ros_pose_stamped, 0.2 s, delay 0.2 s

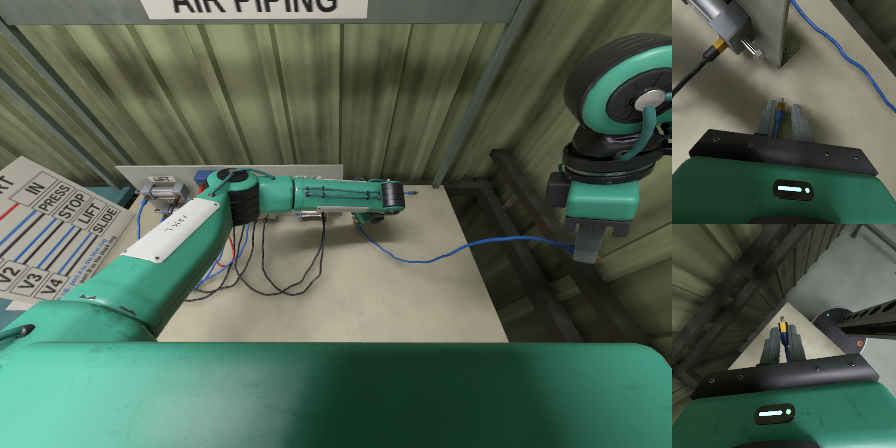R 289 -348 401, -32 -39 -86, -78 62 1, 13. L 617 -81 62, 40 30 -87, 59 -81 0, 24. Base. Head 0 53. Camera 129 -2 670, 60 0 -80, 0 -100 0
right_pose: {position: {x: 0.2887, y: -0.3480, z: 0.4011}, orientation: {x: 0.421, y: -0.869, z: 0.109, w: 0.237}}
right_gripper: {position: 0.0127}
left_pose: {position: {x: 0.6172, y: -0.0808, z: 0.0621}, orientation: {x: -0.919, y: -0.299, z: -0.245, w: 0.081}}
left_gripper: {position: 0.0236}
base: {forward: 0.0000, left: 0.0000, turn_left: 0.000}
head: {pan: 0.002, tilt: 0.926}

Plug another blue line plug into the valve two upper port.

right_pose: {position: {x: 0.2886, y: -0.3481, z: 0.4011}, orientation: {x: 0.421, y: -0.869, z: 0.109, w: 0.236}}
right_gripper: {position: 0.0000}
left_pose: {position: {x: 0.6145, y: -0.0823, z: 0.0414}, orientation: {x: -0.920, y: -0.294, z: -0.245, w: 0.080}}
base: {forward: -0.0001, left: 0.0000, turn_left: 0.000}
